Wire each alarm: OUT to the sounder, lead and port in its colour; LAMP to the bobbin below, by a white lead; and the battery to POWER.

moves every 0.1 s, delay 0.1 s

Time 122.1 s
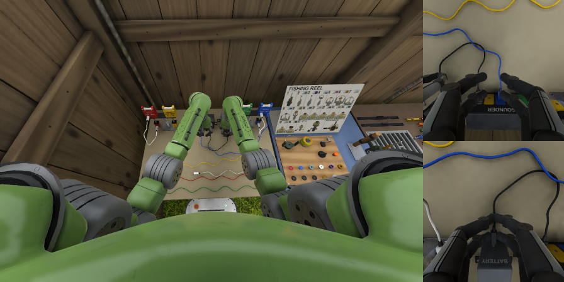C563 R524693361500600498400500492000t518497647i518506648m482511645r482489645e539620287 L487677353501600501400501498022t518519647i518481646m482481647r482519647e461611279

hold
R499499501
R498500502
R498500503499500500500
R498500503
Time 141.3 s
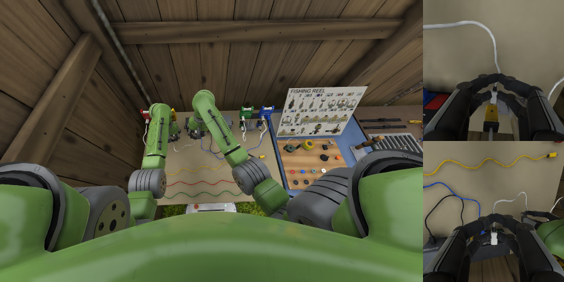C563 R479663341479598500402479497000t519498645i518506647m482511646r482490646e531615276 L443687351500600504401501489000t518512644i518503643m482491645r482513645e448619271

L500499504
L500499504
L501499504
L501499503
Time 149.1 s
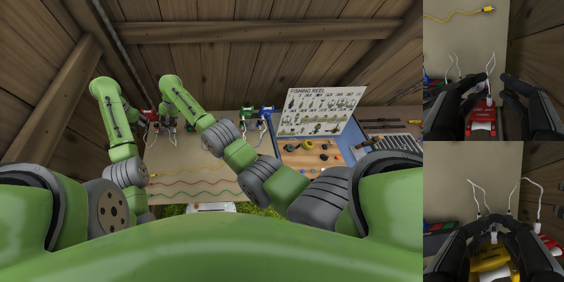C563 R440661359469595493405469495000t519498645i518506647m482511646r482490646e507598302 L409651345501600502400501498022t518519647i518481646m482481647r482519647e438605275

R501498504
R501498503
R501498503
hold
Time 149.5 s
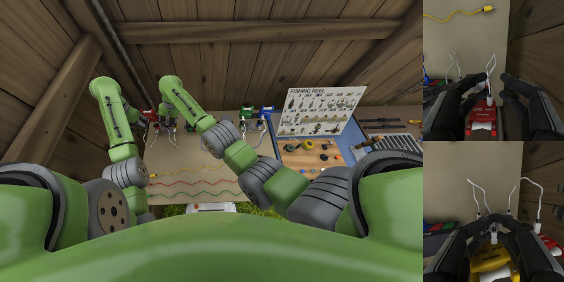C563 R440661358469595494405469495000t519498645i518506647m482511646r482490646e507599301 L409651345501600502400501498022t518519647i518481646m482481647r482519647e438605274

L501499499
hold
R501498503t500534472i500450451m500451458r500549457
R501499501t500520486i500465473m500464477r500535477
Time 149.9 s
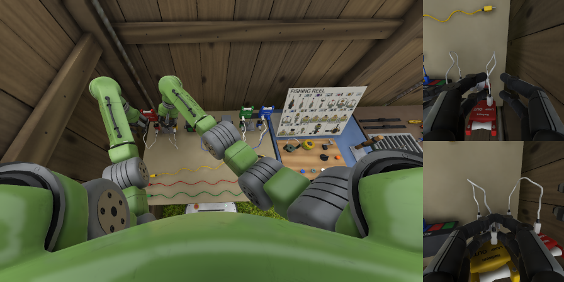C563 R440661358469595494405469495000t519498645i518506647m482511646r482490646e507599301 L409651344501600502400501498022t518519647i518481646m482481647r482519647e438605274

R501499499t500498498i500494494m500490495r500509495
Rt500486502i500511500m500505501r500494501
Rt500485502m500506501r500493501
Rt500489502m500506501r500493501
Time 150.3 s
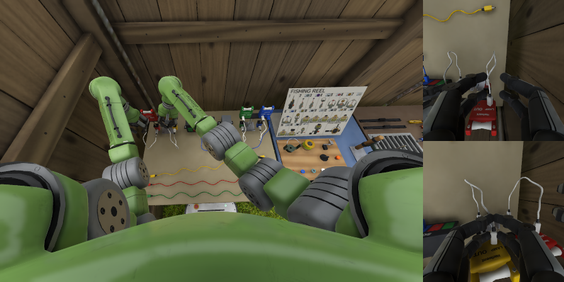C563 R440661357469595495405469496003t519490645i518509645m482514646r482487646e507599299 L409651344501600501400501498022t518519647i518481646m482481647r482519647e438605273

R502497498
R504493497i500502500m500501500r500499500
R505489496t500501500
R507486494
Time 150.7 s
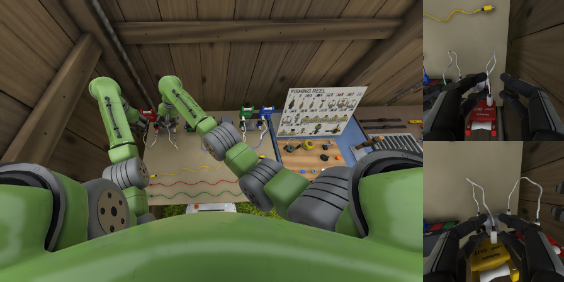C563 R440659356469595495405469496019t519482647i518517647m482518647r482482647e508600298 L410651344501600501400501498022t518519647i518481646m482481647r482519647e438605273

R509484490501500498500t500499500i500502500m500501500r500499500
R512484483502501494500
R513487478503502492500i500502500
R511491478502502492500
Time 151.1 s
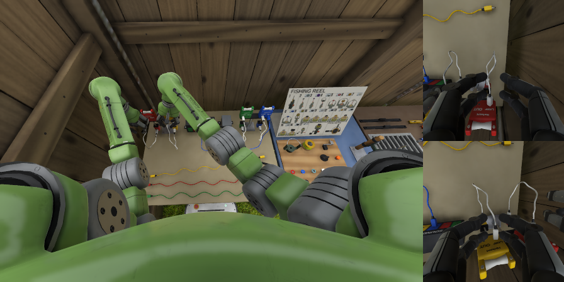C563 R444653352474596498404474496021t519482647i518518647m482519647r482481647e510600292 L409651344501600501400501498022t518519647i518481646m482481647r482519647e438605272

R508495483502501494500
R505498491
hold
hold
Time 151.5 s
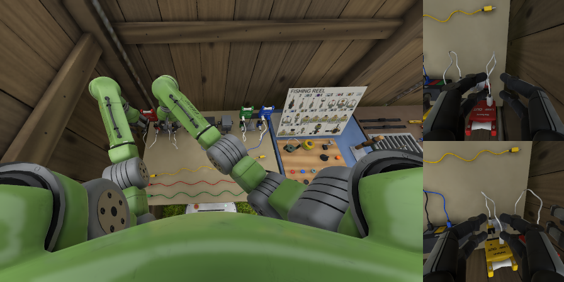C563 R447651346480598501402480497022t519481647i518519647m482519647r482481647e511601289 L409651344501600502400501498022t518519647i518481646m482481647r482519647e438605273

hold
B498500500
R501499498 B489500500
B474500500
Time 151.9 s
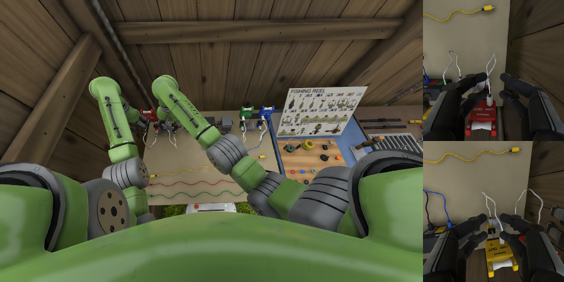C563 R447651346480598500402480497022t519481647i518519647m482519647r482481647e511601287 L409651343501600501400501498022t518519647i518481646m482481647r482519647e438605271

B459500500
B448501500
R501495492501500500500 B442501500
B441500500
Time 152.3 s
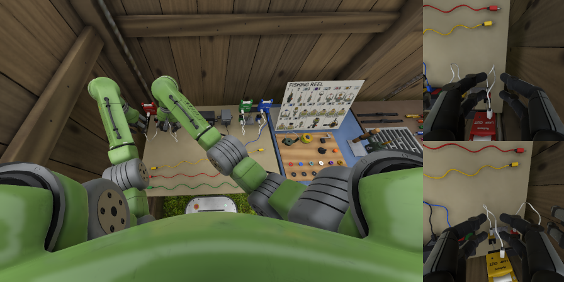C563 R447651345480598500402480497022t519481647i518519647m482519647r482481647e511601283 L409651342501600501400501498022t518519647i518481646m482481647r482519647e438604267

B445500500
B454500500
B468500500
B483500500
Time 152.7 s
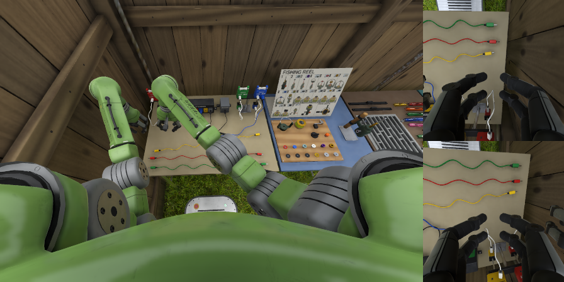C563 R447651348481598501402481497022t519481647i518519647m482519647r482481647e511601291 L409650345501600502400501498022t518519647i518481646m482481647r482519647e438605275

hold
hold
hold
hold
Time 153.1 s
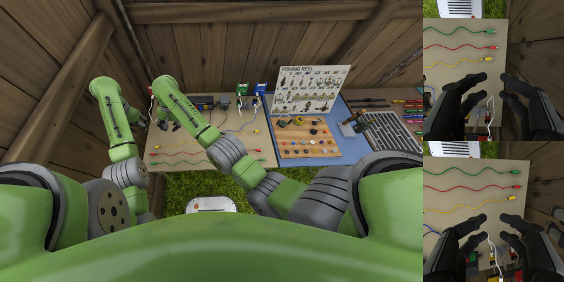C563 R447651347481598500402481497022t519481647i518519647m482519647r482481647e511601289 L409651344501600501400501498022t518519647i518481646m482481647r482519647e438605273

hold
hold
hold
hold
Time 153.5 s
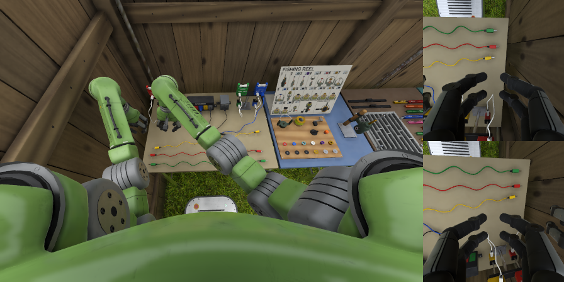C563 R447651346480598500402481497022t519481647i518519647m482519647r482481647e511601289 L409651344501600502400501498022t518519647i518481646m482481647r482519647e438605273

hold
hold
R512502500500504500500 L502502498500496500500
R525505500500508499500 L504505496500491500500
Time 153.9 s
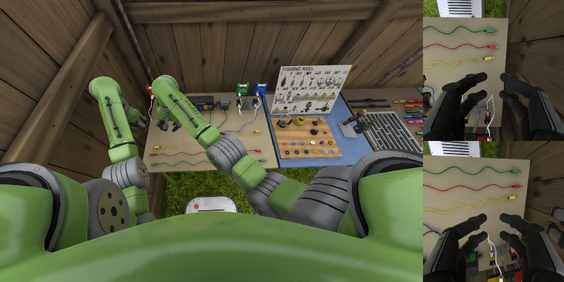C563 R447651346481598500402481498022t519481647i518519647m482519647r482481647e512601288 L410651344501600501400501497022t518519647i518481646m482481647r482519647e438605272

R539508502500513498500 L506509496500486500500
R549509505500517498500 L507511496500482500500e503507497
R556509507500520498500 L508514496500479500500e503511496
R559507508499521497500 L507515497500478500500e503509496
